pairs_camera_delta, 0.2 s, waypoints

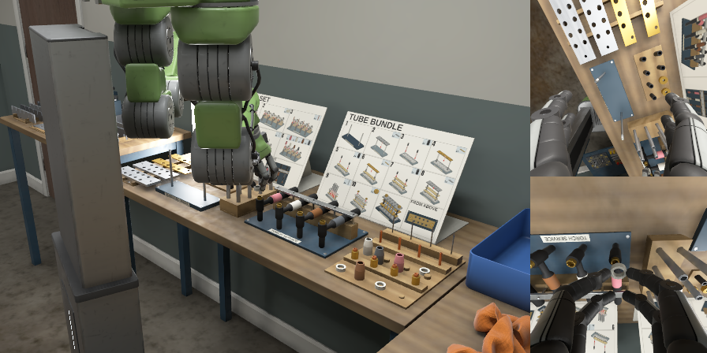R -9 14 1522, 21 82 54, -71 -25 66, 20, tips 18 -18 147, 18 18 147, -18 13 145, -18 -13 145. L -255 -159 1716, 0 93 36, 92 -14 37, 126, tips 18 74 147, 18 -74 147, -18 -74 147, -18 74 147. Base. Camera 1529, 0 -93 -35

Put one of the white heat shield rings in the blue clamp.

R: position x=+2 y=+8 z=+2 grip=-15 thumb thumb_x=+0 thumb_y=+3 thumb_z=-1 index index_x=+0 index_y=-5 index_z=-1 middle middle_x=+0 middle_y=+0 middle_z=+0 ring ring_x=+0 ring_y=+0 ring_z=+0 | L: position x=+0 y=+0 z=+0 | base forward=+0 left=+0 turn_left=+0.0
